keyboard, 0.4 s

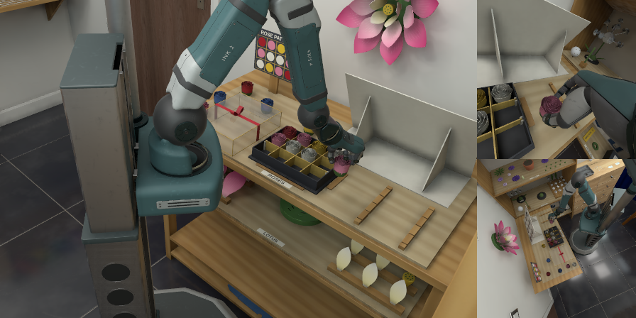R 325 726 995, 3 94 33, 100 -1 -8, 26, tips 15 19 124, 15 74 125, 6 44 69. Base. Camera 859, 3 59 80, 100 -5 0

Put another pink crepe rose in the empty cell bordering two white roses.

> a17 f6 w75 q9 x15
